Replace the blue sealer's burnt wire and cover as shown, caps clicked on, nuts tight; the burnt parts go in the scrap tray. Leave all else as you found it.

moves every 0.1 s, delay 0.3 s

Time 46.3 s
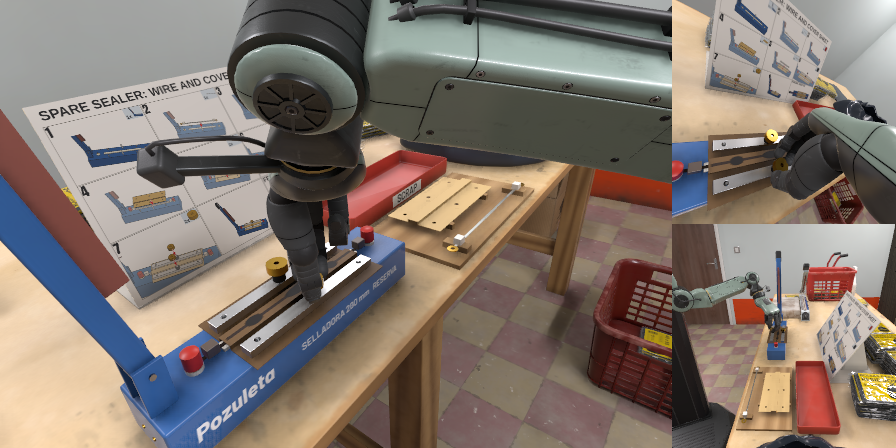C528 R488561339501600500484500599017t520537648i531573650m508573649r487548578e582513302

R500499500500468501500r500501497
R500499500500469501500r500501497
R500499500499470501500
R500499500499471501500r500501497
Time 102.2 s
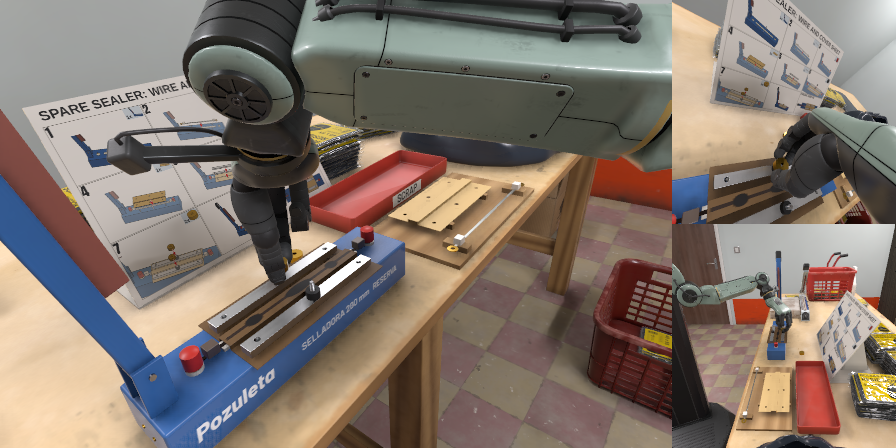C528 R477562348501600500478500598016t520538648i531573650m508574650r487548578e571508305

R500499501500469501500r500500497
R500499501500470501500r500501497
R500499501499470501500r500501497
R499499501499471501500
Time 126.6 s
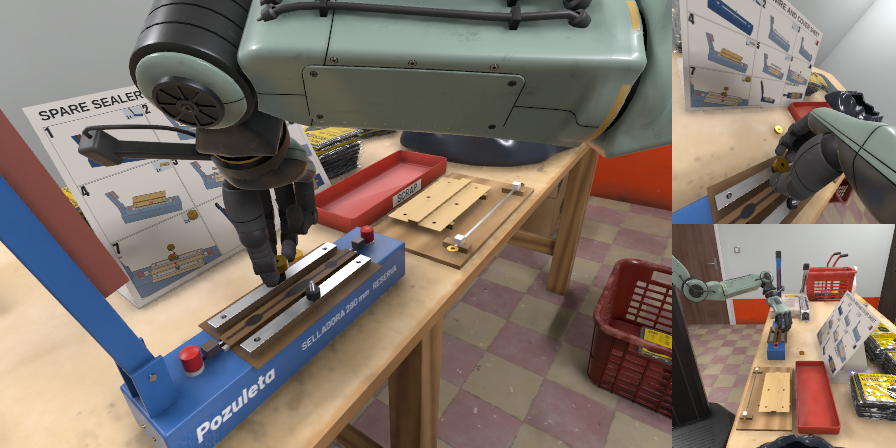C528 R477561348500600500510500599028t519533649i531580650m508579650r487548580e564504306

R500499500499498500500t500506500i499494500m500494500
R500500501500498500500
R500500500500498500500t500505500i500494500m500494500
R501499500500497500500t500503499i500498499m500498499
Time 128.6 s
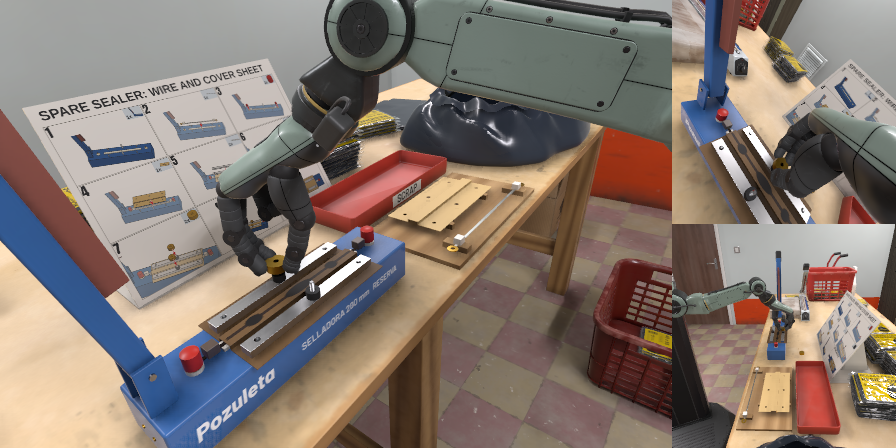C528 R478561348501600500403501526016t521538648i531573650m508573650r487550568e587514311

R499499500499469500500
R499500500499467500500
R499500500499465500500
R499499500499464499500t498515495
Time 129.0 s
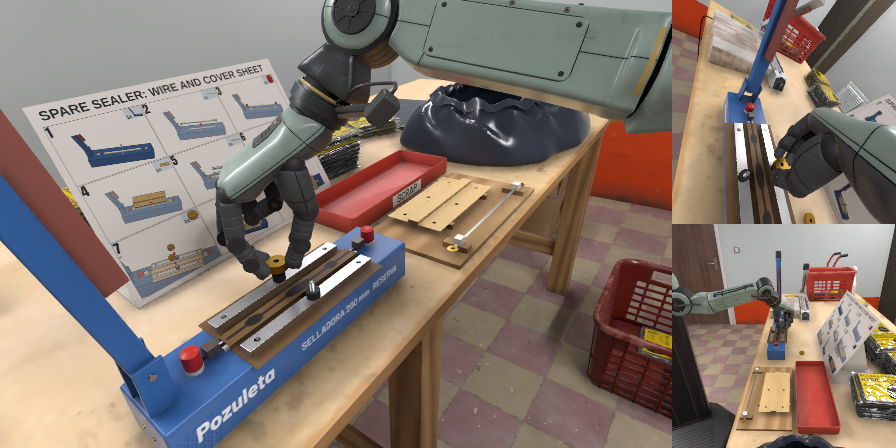C528 R478561348500600501402500480016t521538648i531573650m508573650r487551567e583511317

R499499500499463499500
R499499499499464499500
R499499499499467499500
R499499499499471499500
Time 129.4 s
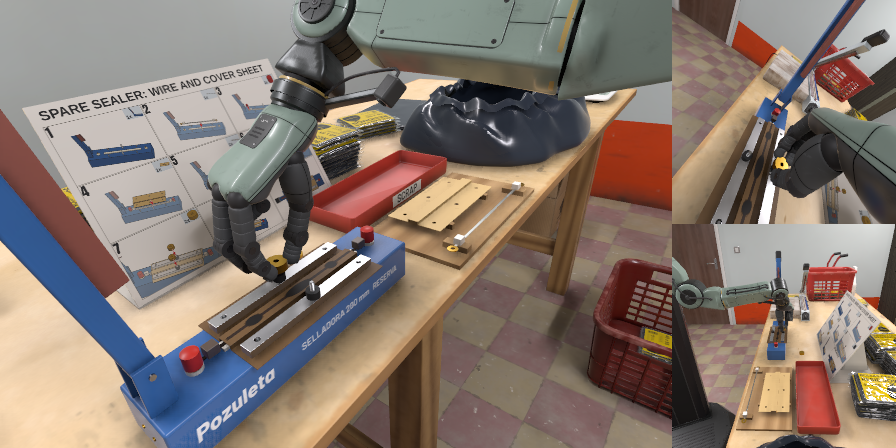C528 R478561349500600501426501433015t521538648i531573650m508573650r487551567e572504327

R499499499499482499500
hold
hold
hold
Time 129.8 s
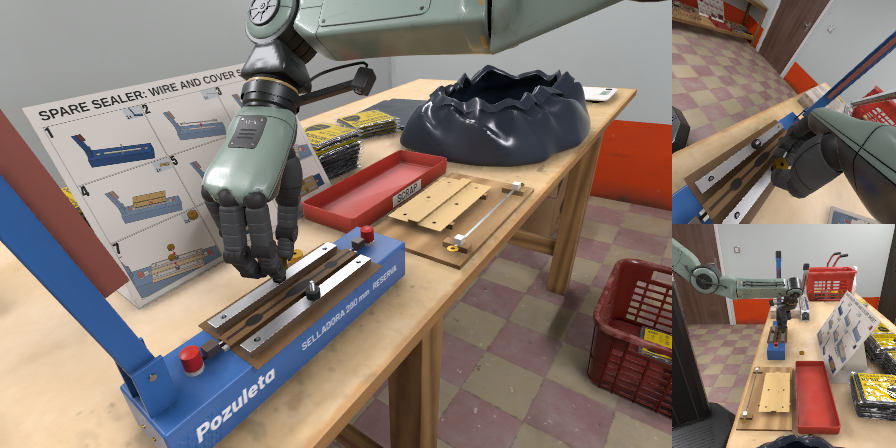C528 R477561349500600500463500407015t521538648i531573650m508573650r487551567e558490335

R499499499500501500500t499508498i499497499m500497499
R499499499500504500500t500501500i500499500m500499500
R499499499500513499500t500499500i500501500m500501500
R499500499500523499500
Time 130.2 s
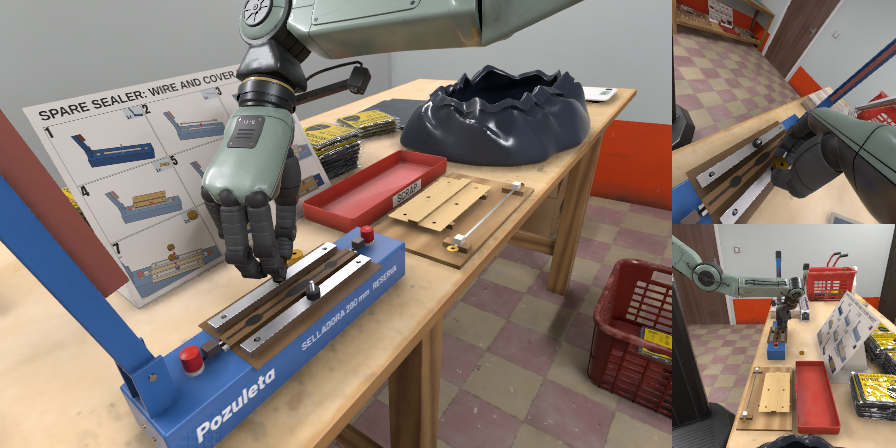C528 R477561349500600500465500406016t521538648i531573650m508573650r487551567e556488336

R500500499500530500500t500500499i500501500m500501500
R501500499500534500500i500501500m500502500
R501500499500536500500t500498500i500504500m500504500
R501500499500536500500i500503500
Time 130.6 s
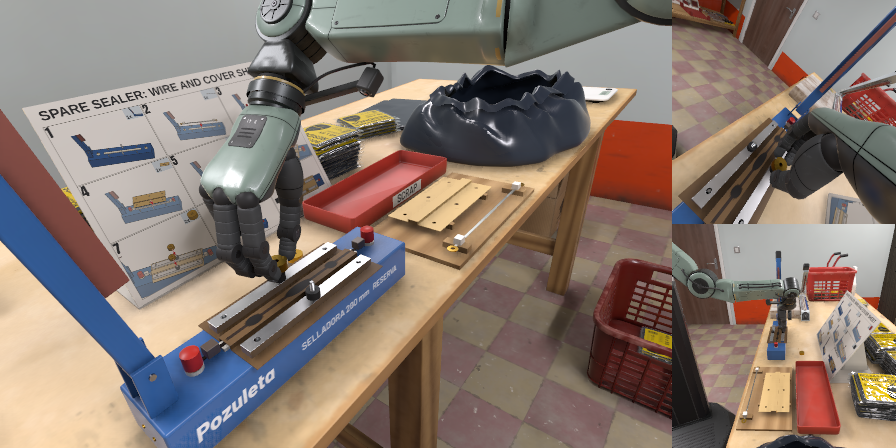C528 R477561349500600500443500418020t521535649i531575650m508574650r487551567e561494333

R501501498500536500500t501498500
R501501498500535500500t500499500i500501500m500502500r500499504
R501501499500533500500r500497507
R500500500500532500500t499500500r500497508
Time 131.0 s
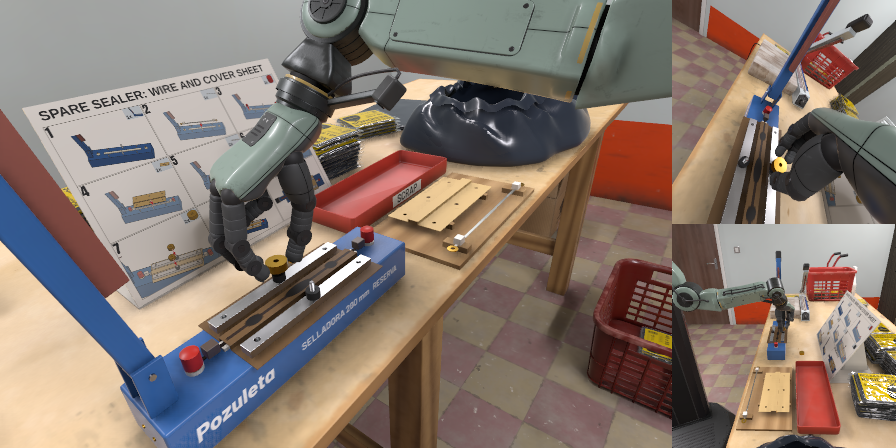C528 R477561349500600500409500459025t520534649i531578650m508577650r487551567e575506324

R500501500500531500500r500499507
R500501499501530500500r500500505
R500501498501530500500
R500501499501530500500r500500502
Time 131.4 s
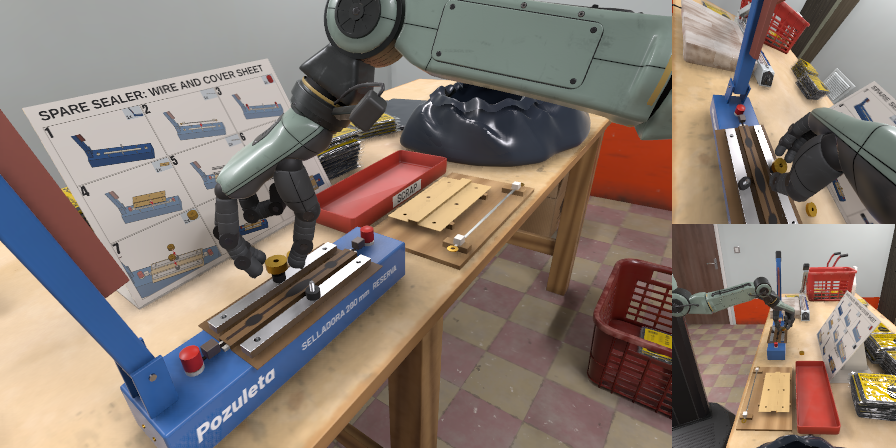C528 R477561349500600499400500508027t520533648i531579650m508579650r487548575e584512315

R500500499501529500500
R501501499500529499500
R500501500500530499500
R500501500501532499500
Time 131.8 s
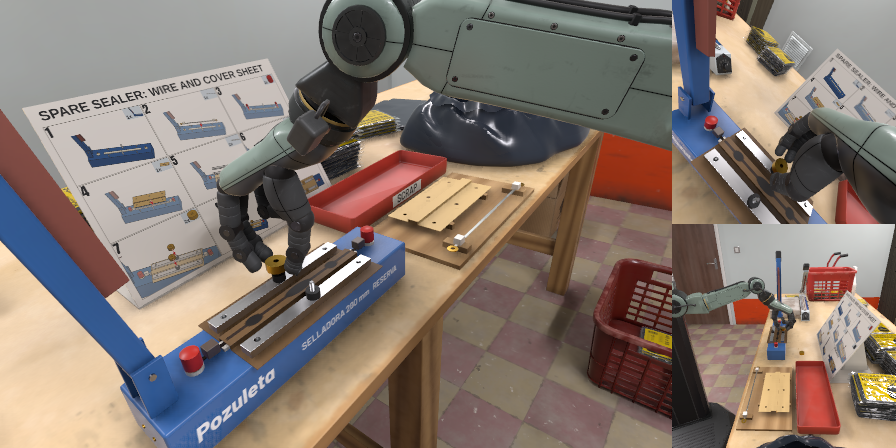C528 R477561348500600500414500551027t520533648i531579650m508579650r487548579e587514310

R500500499501533499500
R500500499500534499500
R499500500500536499500
R499500500500536499500
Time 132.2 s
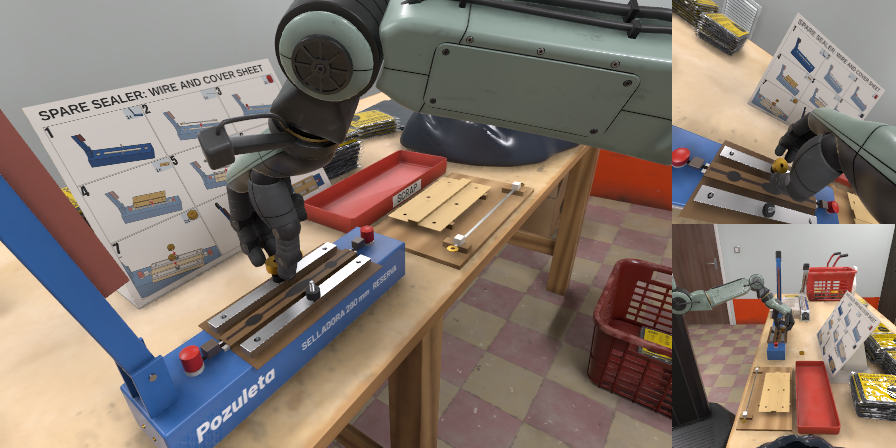C528 R477561348500600500446500584027t520533648i531579650m508579650r487548579e583513307

R500500499500534499500
R501500499501524498500
hold
R501499500500502499500
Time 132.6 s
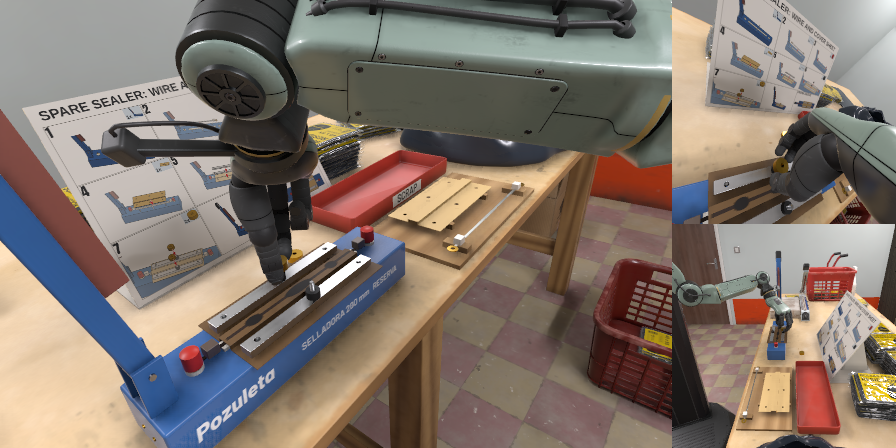C528 R477561348499600499496501600027t520533648i531579650m508579650r487548579e570507306

hold
Rm500499500
R500500500500499500500t500504500i499496500m500496500
R500500500500498500500i499495500m500495500
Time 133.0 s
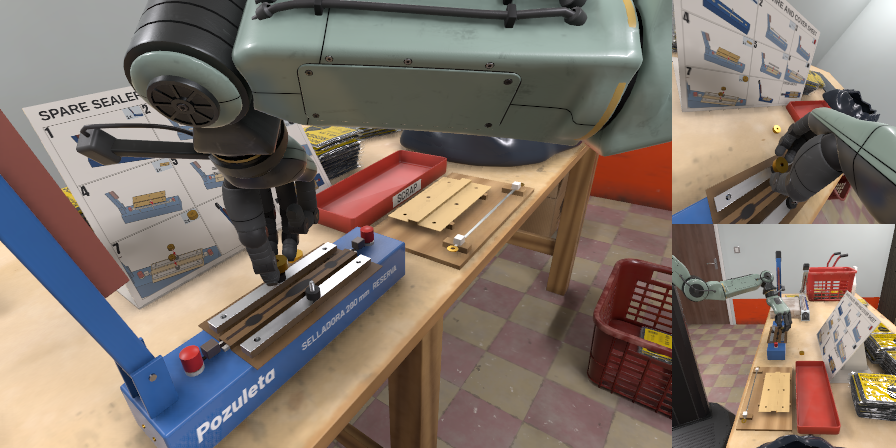C528 R477561348500600500511500599027t520533648i531579650m508579650r487548579e564503306

R500500500500498500500t500504500i500495500m500495500
R500500500500498500500t500504500i500495500m500498500
R500500500500498500500t500499500i500495500m499500500
R500500500500497500500t500502499i500499499m500498499
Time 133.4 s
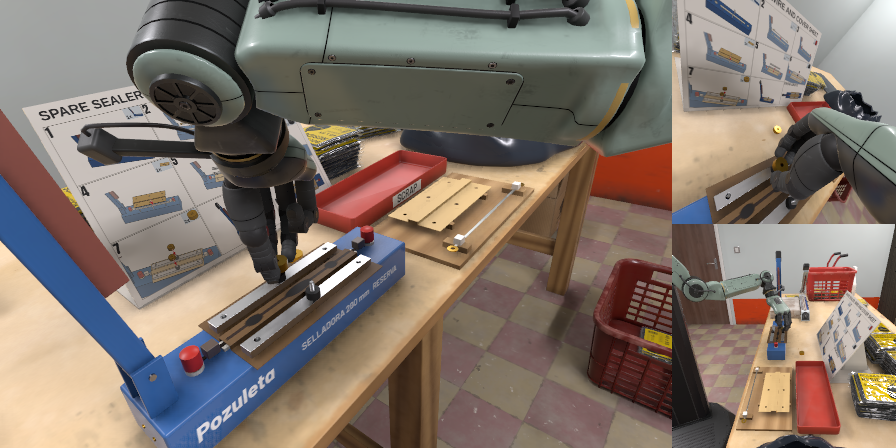C528 R477561348500600500509500600021t520536649i530575650m509575650r487548579e564503306

R500501500500488500500t500508498i499497499m500495498r500500498
R501501500500476500500t501512497i499496498m500493498r500500496
R501500500500468500500m500495498
R501500500500465500500t500512497i499495498m499494498r500500496
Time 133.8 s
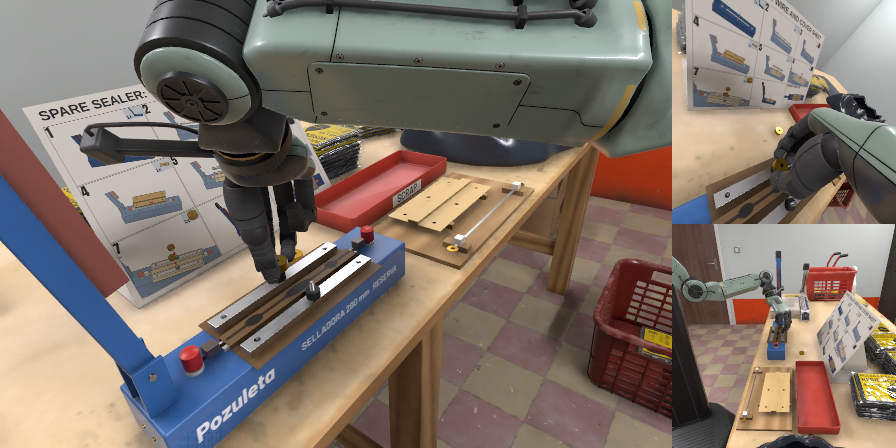C528 R477561348500600500503500600019t520536649i531573650m508575650r487548579e565504306

R501500500500465501500t500514496i499494498r500500497
R501500501499466501500t500514496i499493498m500493497r500500497
R501500501499468501500r500501497
R500500501500469501500r500501497
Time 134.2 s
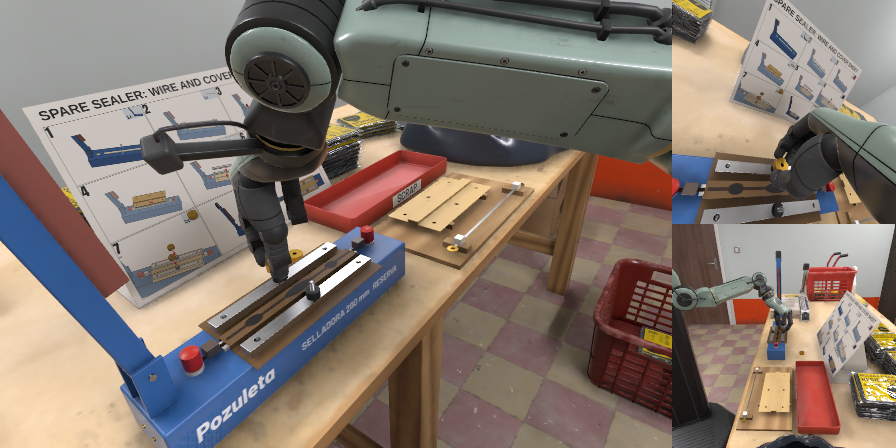C528 R477561348501600500457500590017t521537648i531573650m508574650r487549574e576510306

R500500501500470501500
R500500501500471501500t499514496r500501497
R500500501499471500500
R500500501499471500500
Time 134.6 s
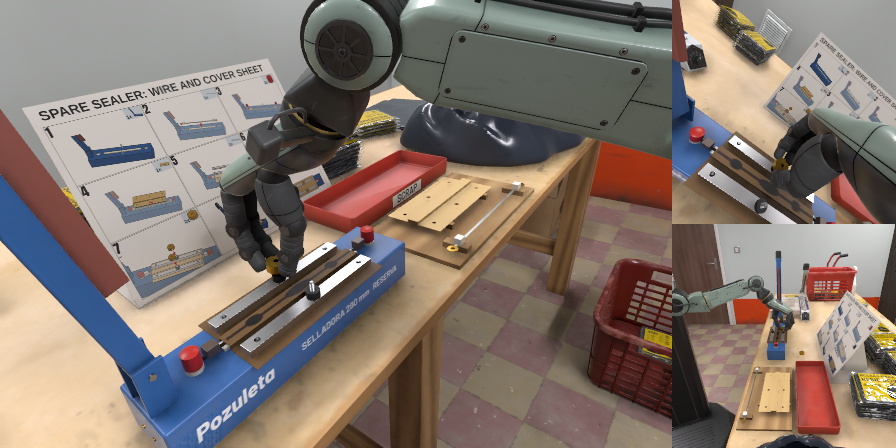C528 R477561348501600500419500559017t521537648i531572650m509573650r487550571e585514308

R500500501499471501500r500502499
R500500501499470501500
R500500501499469500500
R499500501500469500500
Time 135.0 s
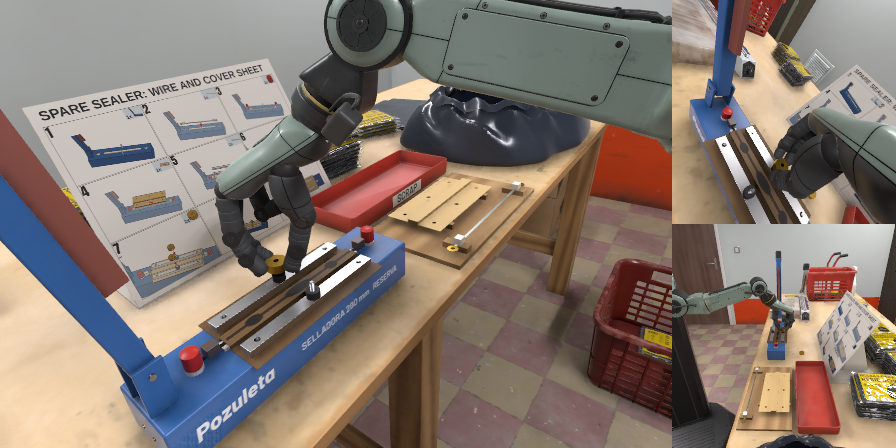C528 R478561348500600500402500519017t520537648i531572650m509573650r487550568e586513312

R499500501500467500500
R499500501499465500500
R499500501499464500500
R499500501499463499500
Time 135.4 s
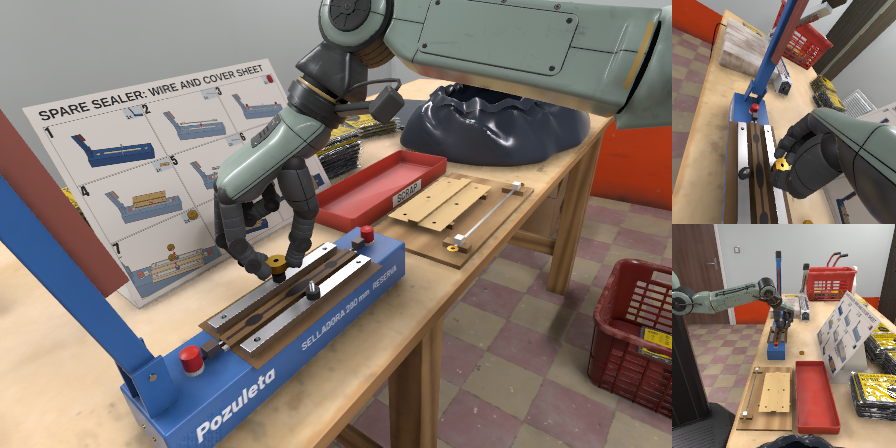C528 R478561348500600501404500472017t520537648i531572650m509573649r487552568e581510319

R498500501499464499500
R498500501499467500500
R499500501499470500500
R499499500500478499500
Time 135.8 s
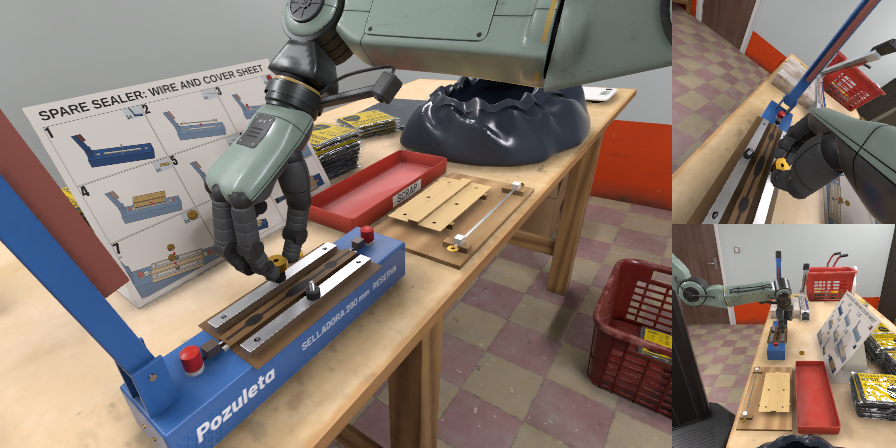C528 R478561348500600500433500426017t520537648i531572650m509573649r487552568e569502328

R499499500500490499500
hold
hold
R499500500500501500500t499510498i499496499m499496499
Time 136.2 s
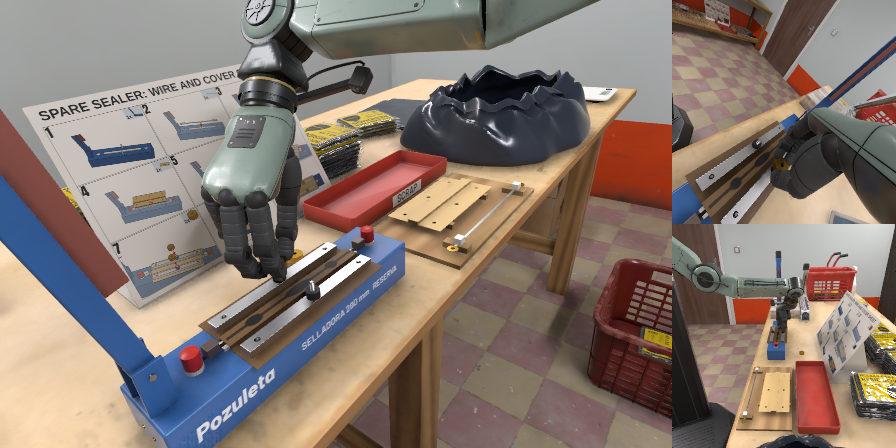C528 R478561348500600500465500406017t521537648i531572650m509573649r487552568e557489336

R498500500500504500500t500503500i500499500m500499500
R499500500500513500500t500499500i500501500m500501500
R499500500500523500500
R500501500500530500500t500499499m500501499
